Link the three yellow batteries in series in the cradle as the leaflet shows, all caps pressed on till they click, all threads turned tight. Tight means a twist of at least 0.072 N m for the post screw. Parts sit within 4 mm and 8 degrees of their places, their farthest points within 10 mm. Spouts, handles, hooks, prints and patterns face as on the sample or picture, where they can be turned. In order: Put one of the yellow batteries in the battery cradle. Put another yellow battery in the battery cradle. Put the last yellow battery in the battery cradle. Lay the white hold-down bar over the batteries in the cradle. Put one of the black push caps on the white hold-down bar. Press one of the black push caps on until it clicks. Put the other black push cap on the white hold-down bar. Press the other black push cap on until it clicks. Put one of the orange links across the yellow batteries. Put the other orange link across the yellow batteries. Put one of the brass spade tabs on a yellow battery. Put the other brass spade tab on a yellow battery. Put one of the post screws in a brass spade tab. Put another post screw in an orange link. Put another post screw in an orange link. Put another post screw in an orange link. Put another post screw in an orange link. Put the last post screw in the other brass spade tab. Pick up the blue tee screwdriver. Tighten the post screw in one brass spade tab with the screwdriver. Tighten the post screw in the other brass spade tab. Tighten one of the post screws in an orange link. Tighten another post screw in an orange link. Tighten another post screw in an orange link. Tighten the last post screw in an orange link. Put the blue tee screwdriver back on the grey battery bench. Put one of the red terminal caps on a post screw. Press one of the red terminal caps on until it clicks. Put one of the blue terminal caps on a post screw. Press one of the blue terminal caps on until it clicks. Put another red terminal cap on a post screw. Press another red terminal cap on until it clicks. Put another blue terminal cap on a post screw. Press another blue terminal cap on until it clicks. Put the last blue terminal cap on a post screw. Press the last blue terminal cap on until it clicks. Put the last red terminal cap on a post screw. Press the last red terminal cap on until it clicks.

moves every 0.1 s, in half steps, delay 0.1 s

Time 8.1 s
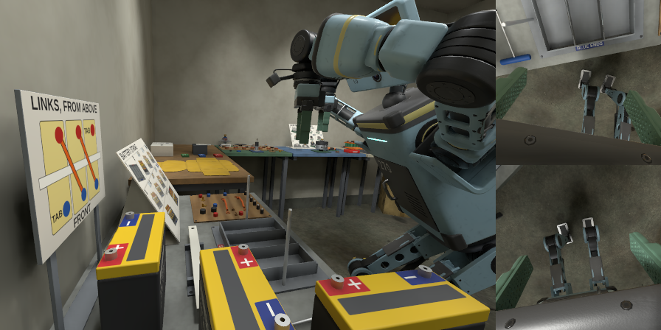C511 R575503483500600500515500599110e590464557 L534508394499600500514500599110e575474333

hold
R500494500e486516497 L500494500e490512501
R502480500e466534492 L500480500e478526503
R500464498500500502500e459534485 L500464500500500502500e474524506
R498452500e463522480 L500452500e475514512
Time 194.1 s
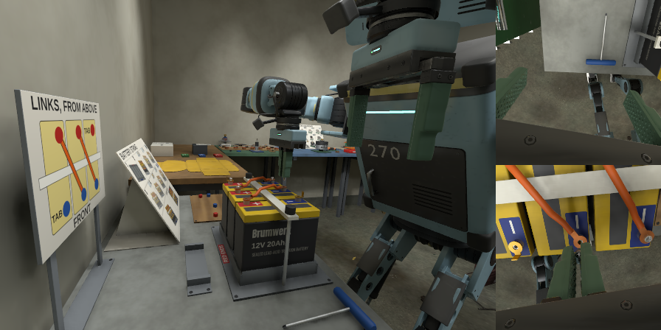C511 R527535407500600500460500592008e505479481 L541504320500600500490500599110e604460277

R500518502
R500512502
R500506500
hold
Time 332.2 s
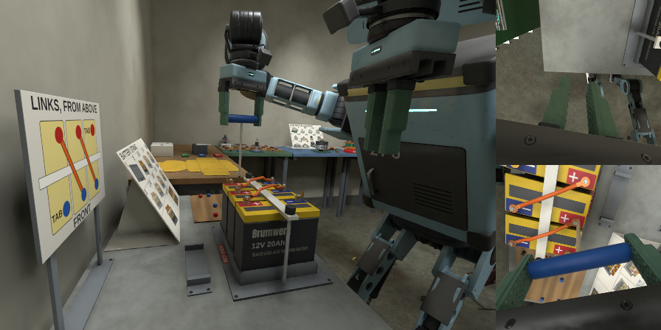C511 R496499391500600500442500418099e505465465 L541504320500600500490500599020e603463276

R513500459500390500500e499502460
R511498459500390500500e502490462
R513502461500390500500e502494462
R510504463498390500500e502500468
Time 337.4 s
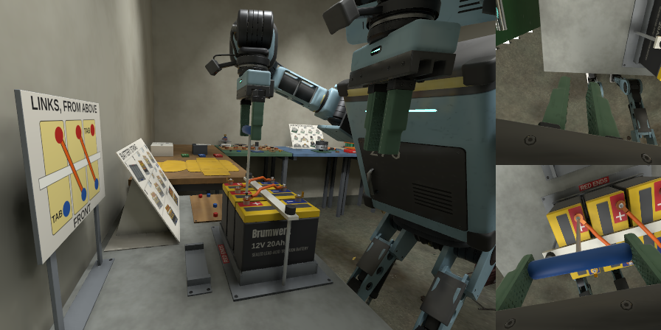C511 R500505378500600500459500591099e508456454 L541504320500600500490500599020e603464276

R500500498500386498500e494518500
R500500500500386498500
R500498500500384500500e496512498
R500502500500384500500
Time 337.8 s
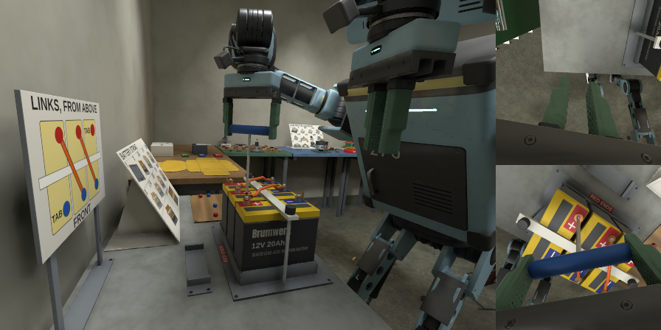C511 R500505378500600500404500527099e507460453 L541504320500600500490500599020e603463276

R500498498500384500500e496514498
R502500500500384500500
R502500500500384500500e498510502
R502502500500384500500
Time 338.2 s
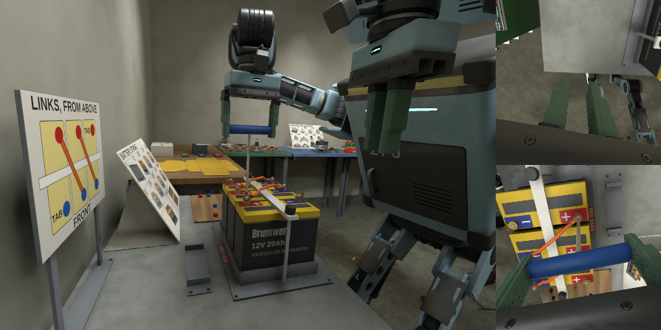C511 R501505377500600500418500443099e506463453 L541505320500600500490500599020e603463276

R500498500500384500500
R500498500500384500500e498508500
R500500500500386500500
R502500500500386500500
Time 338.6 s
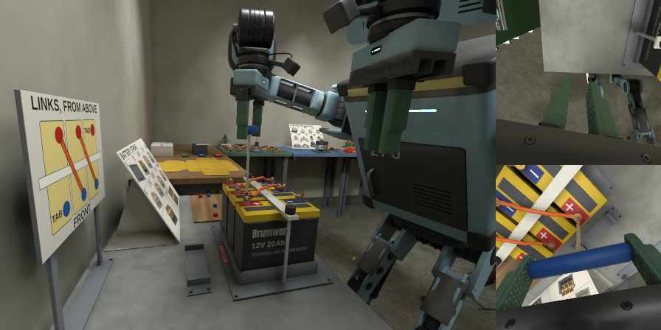C511 R501505377499600500491500400099e505466453 L541504320499600500490500599020e603463276

R500500500500384500500e496516500
R500498500500386500500
R500500502500408500500e498506500
R500504502500434500500
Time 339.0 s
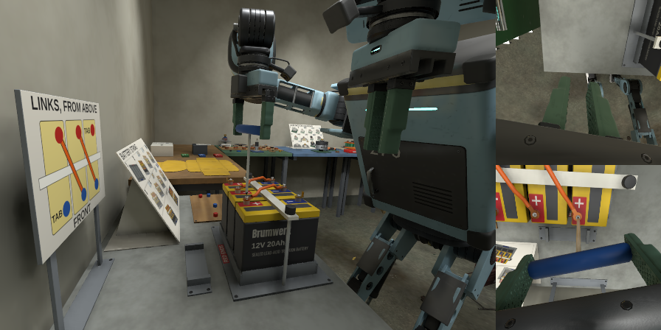C511 R501505378500600500565500424099e505469452 L541505320500600500490500599020e603463276

R500506500500464500500
R500510500
R500510500
R500504500500500500500
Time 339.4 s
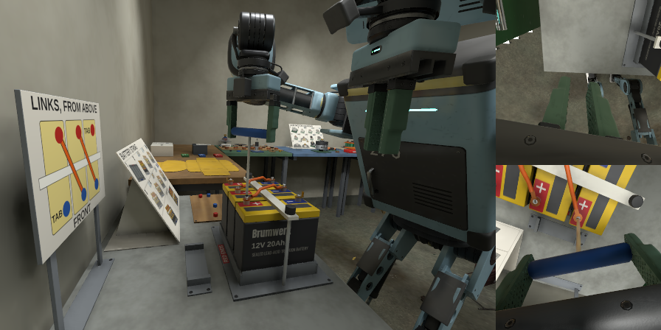C511 R501507378500600500577500436099e504470452 L541504320500600500490500599020e603463276

hold
hold
R500502500500526500500
R500504500500554500500e500492502
R500504500500582500500
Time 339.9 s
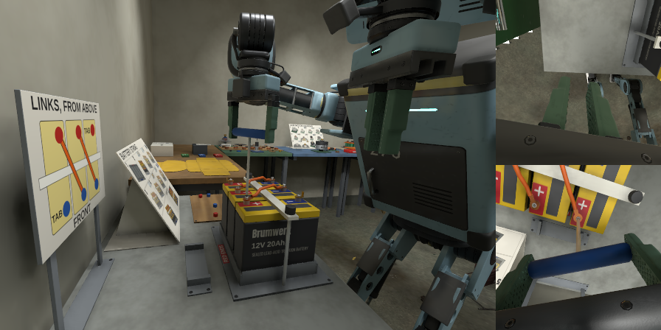C511 R501507378500600500563500422099e504469453 L541504320500600500490500599020e603463276

R500504498500604500500
R500504498500614500500e502492500
R500504498500618500500
R498504500498616500500e502488502
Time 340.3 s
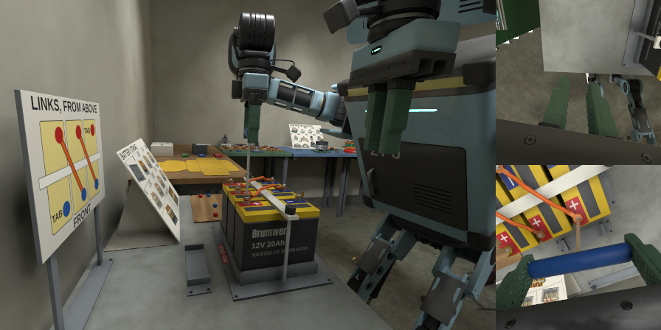C511 R501507377499600500486500401099e505467452 L541504320499600500490500599020e603463276

R498504500498616500500
R498504500500616500500e504484502
R498504498500616500500
R500504498500616500500
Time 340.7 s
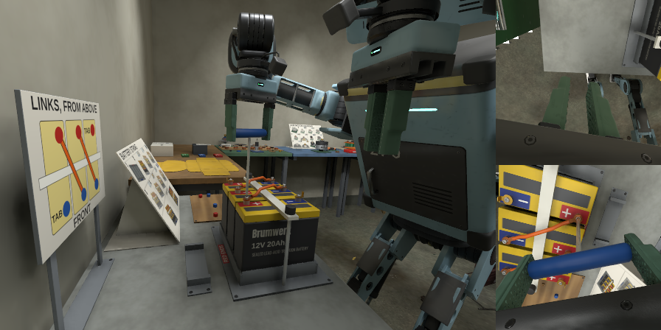C511 R501507377500600500415500447099e505464453 L541505320500600500490500599020e603464276

R498504500500616500500e504484502
R498504500500616500500
R498504500500616500500
R500504500500614502500e504488506
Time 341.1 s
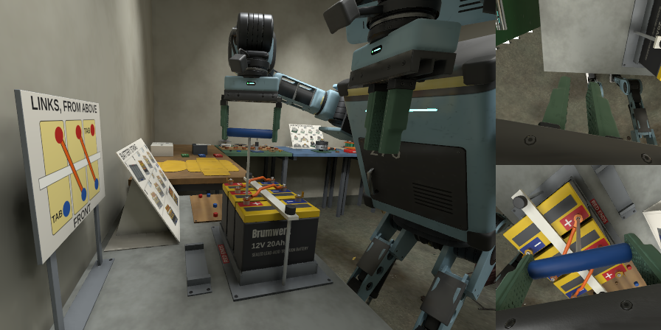C511 R500507377500600500405500532099e506462453 L541504320500600500490500599020e603463276

R500504500500616502500
R498504500500616500500e506482504
R498504500500614500500
R500504500500616500500e506482502
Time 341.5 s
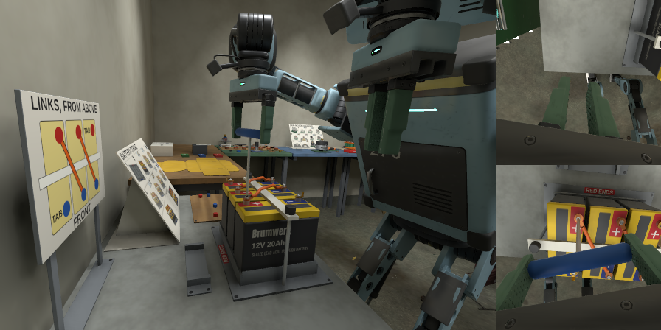C511 R500507378500600500464500593099e507458454 L541504320500600500490500599020e603463276

R500504502500616502500
R500504502500616502500e508478501
R500504500500612500500
R500504500500592500500
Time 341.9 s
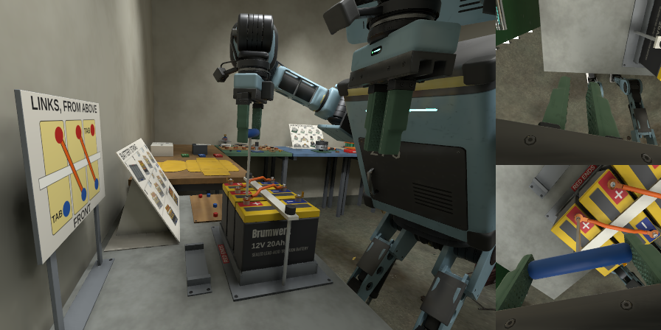C511 R501507378500600500548500588099e509454454 L541504320500600500490500599020e603463276

R500504500500568500500
R500498500500536500500
R500492500502508500500
R500492500500476500500e502494498
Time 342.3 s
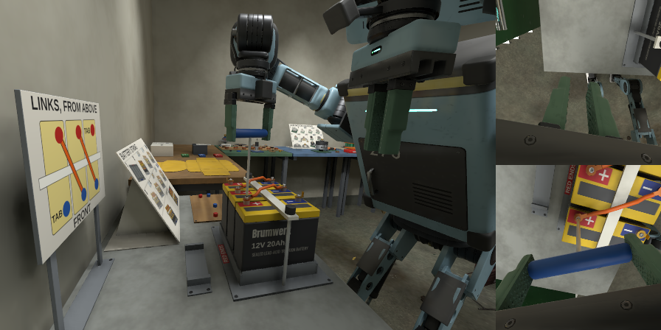C511 R501506378500600500572500569099e509452454 L541504320500600500490500599020e603463276

R500496500500448500500
R498498500500418500500
R498500500500396500500e494516500
R498500500500388500500
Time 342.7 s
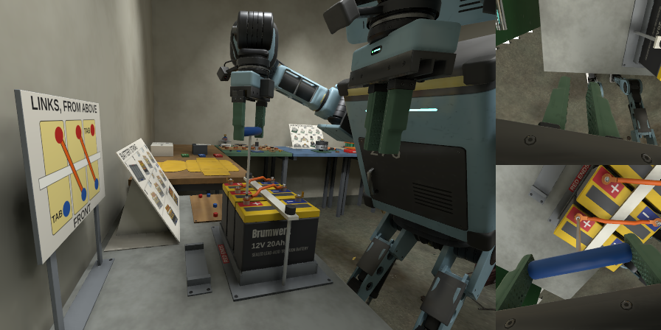C511 R500506378500600500523500597099e509454454 L541505320500600500490500599020e603463276

R500498500500386500500
R500498498500384500500e494516496
R500500498500384500500
R500500498500384500500
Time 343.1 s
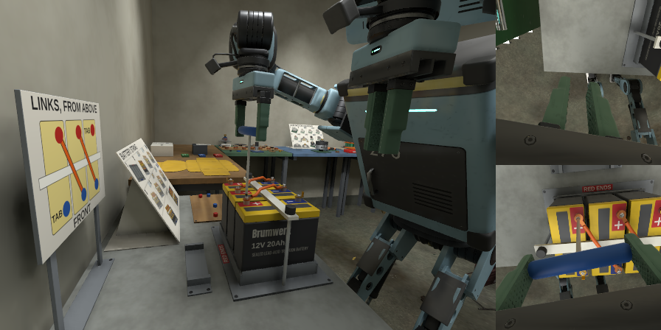C511 R500506377500600500440500580099e507458454 L541504320500600500490500599020e603463276

R500500500500384500500e494518498
R500500500500386500500
R500500500500386500500e498508500
R500500500500384500500
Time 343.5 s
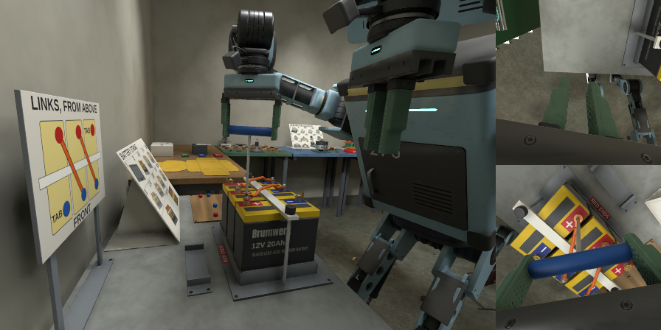C511 R500506377500600500400500505099e506462453 L541505320500600500490500599020e603464276

R500498500500384500500
R502500500500384500500e496514496
R502500498500386500500
R500498500500384500500e498508498
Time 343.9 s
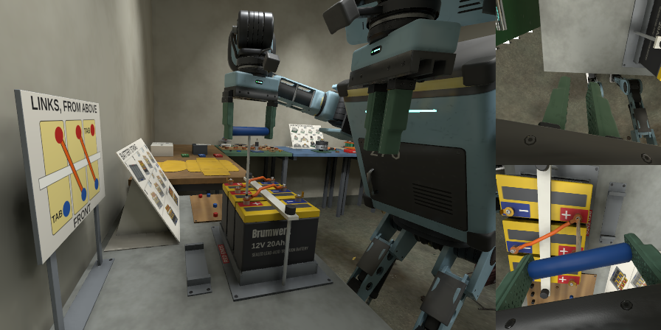C511 R501506377500600500432500427099e505465453 L541504320500600500490500599020e603464276

R500500500500384500500
R500500500500384500500
R502500500500384500500e498510498
R500500500500384500500
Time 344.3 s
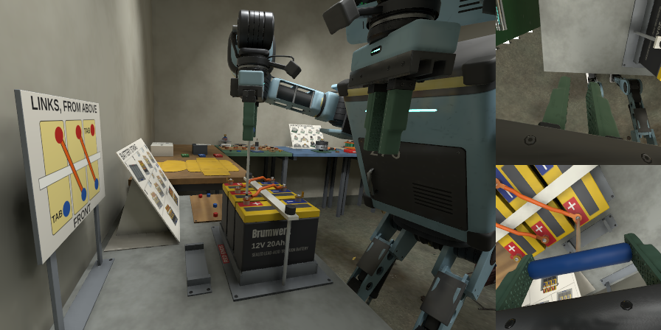C511 R501506377500600500512500401099e505468452 L541504320500600500490500599020e603463276

R500500502500388500500
R500500502500408500500e498508500
R500500500500432500500
R500506500500462500500
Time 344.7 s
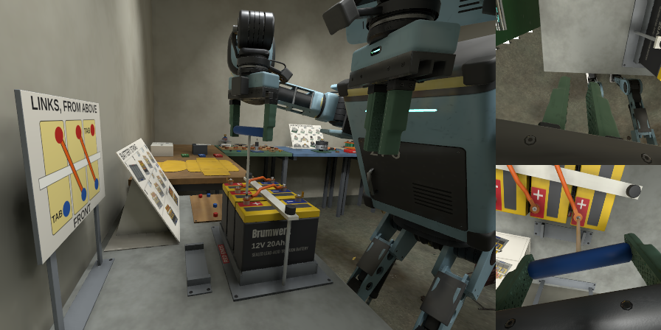C511 R501506378500600500573500432099e504470452 L541505320500600500490500599020e603464276

R500510500
R500508500
hold
hold
R500504500500526500500
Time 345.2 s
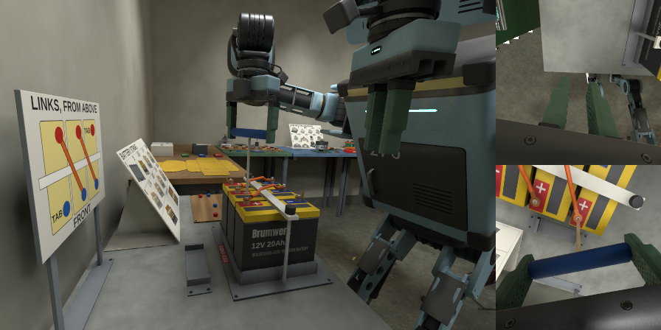C511 R501507378500600500577500436099e504471452 L541504320500600500490500599020e603464276

R500504500500554500500e500492504
R500504500500582500500
R500504500500604500500
R500504498500616500500e502492502
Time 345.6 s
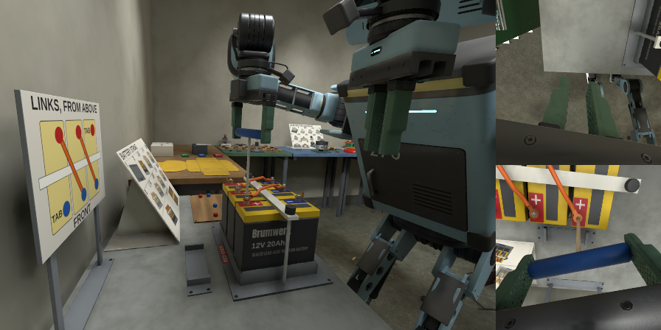C511 R501507378500600500539500408099e504469453 L541504320500600500490500599020e603464276

R500504498500618500500
R500504498500616500500e502490500
R500504498500616500500
R500504500500618500500e504484504
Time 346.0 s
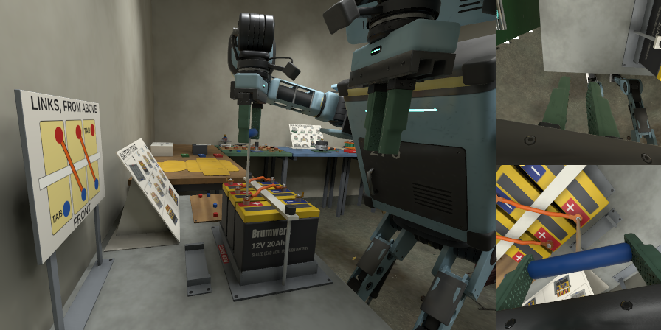C511 R501507377500600500455500411099e505467453 L541504320500600500490500599020e603463276

R498504500498616500500
R498504500498616500500
R498504500500616500500e502490500
R498504498500616500500
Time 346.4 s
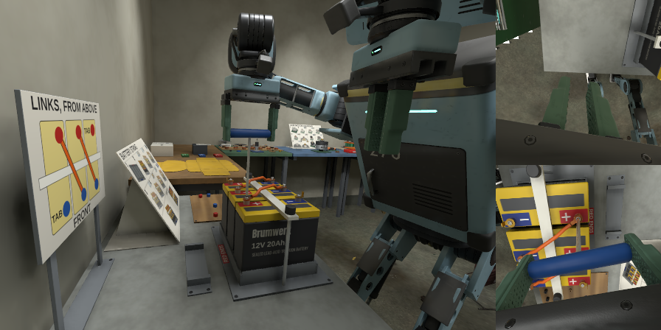C511 R501507378500600500402500478099e506464453 L541504320500600500490500599020e603463276

R498504500500616500500e504484502
R500504500500616502500
R500504500500616502500e504486502
R498504500500616500500
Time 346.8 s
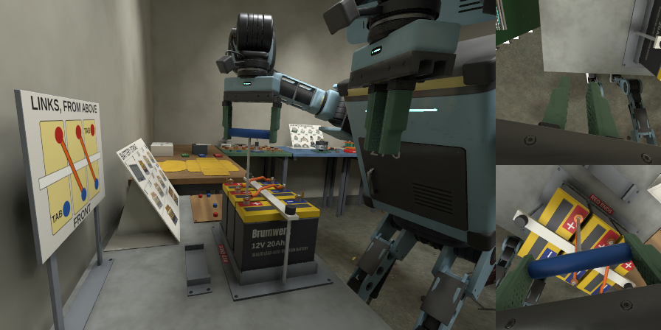C511 R501507378500600500421500561099e506461453 L541504320500600500490500599020e603463276

R498504502500616500500e506482504
R500504502500616500500
R500504500500616502500e506482502
R500504500500616500500
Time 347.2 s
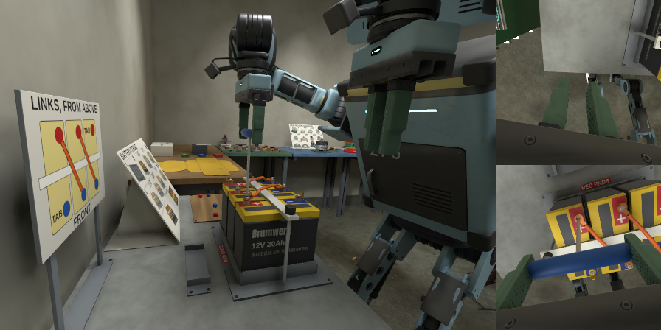C511 R501507378500600500496500600099e508457454 L541504320500600500490500599020e603463276

R500504500500612500500e508478501
R500504500500592500500
R500504500500566500500
R500498500500536500500
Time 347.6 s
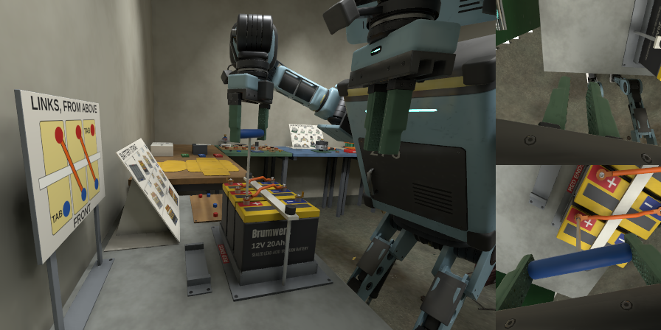C511 R501507378500600500565500576099e509453454 L541504320500600500490500599020e603463276

R500492500500508500500
R500492500500476500500
R500496500500448500500
R500498500500418500500e496510500
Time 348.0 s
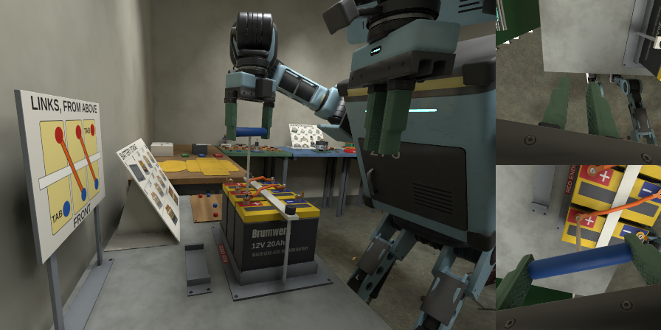C511 R501506378500600500563500578099e509454454 L541504320500600500490500599020e603463276

R498498500500396500500
R500500500500388500500
R500502500500386500500e494516498
R500500498500386500500
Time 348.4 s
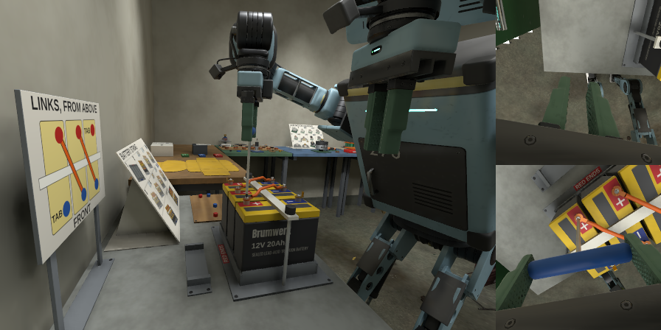C511 R501506378500600500491500600099e507458454 L541504320500600500490500599020e603463276

R500498498500384500500
R500500500500384500500e496512496
R498500500500384500500
R500498500500384500500
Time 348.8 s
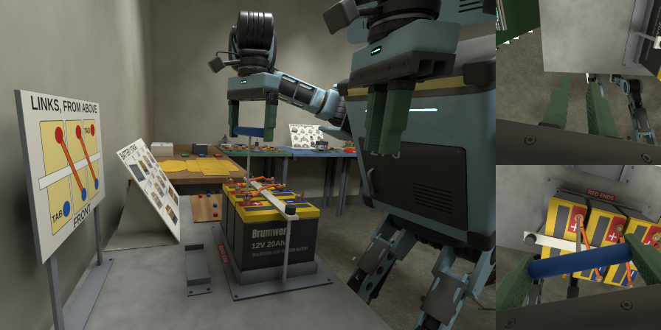C511 R500506378500600500418500557099e506461453 L541505320500600500490500599020e603463276

R500500498500384500500e496514496
R500500500500384500500
R502500500500384500500
R502500500500384500500e498510500
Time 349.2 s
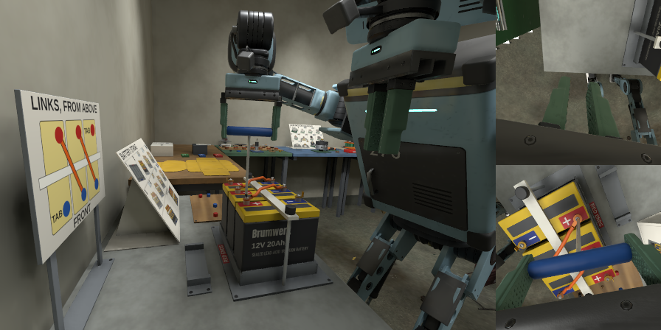C511 R500506377500600500404500473099e505465453 L541504320500600500490500599020e603463276

R500500500500384500500
R502498500500384500500
R500498500500384500500e498508500
R500500500500384500500
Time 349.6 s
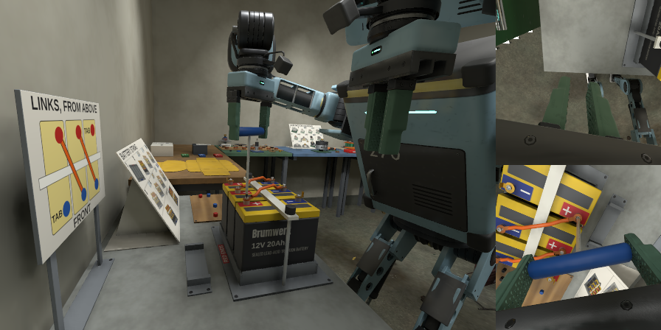C511 R501506377500600500459500409099e505467453 L541504320500600500490500599020e603464276

R500500500500384500500
R502504500500384500500e496510498
R500498500500388500500
R500498502500408500500
